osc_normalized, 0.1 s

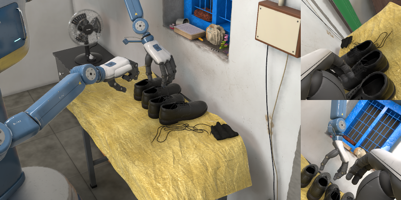R 547 263 947, 18 52 -84, 28 79 55, 51, tips 21 30 177, 34 103 178, 9 102 178, -14 57 94, -30 56 84. L 577 511 838, 0 -3 -100, -94 34 -1, 74, tips 22 -18 177, 30 -112 179, 5 -113 178, -18 -113 173, -39 -114 155. Camera 1296 -1080 1758, -37 78 -51, 91 41 -4

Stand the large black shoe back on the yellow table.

[0.000, 0.000, 0.000, 0.000, 0.000, 0.000, 0.26, 0.000, 0.000, 0.000, 0.000, 0.000, 0.000, 0.000, 0.000, 0.000, 0.000, 0.000, 0.000, 0.000, 0.000, 0.000, -0.046, -0.017, 0.076, -0.008, -0.057, 0.030, -0.05, 0.000, 0.000, 0.000, 0.000, 0.000, 0.000, 0.000, 0.000, 0.000, 0.000, 0.000, 0.000, 0.000, 0.000, 0.000]
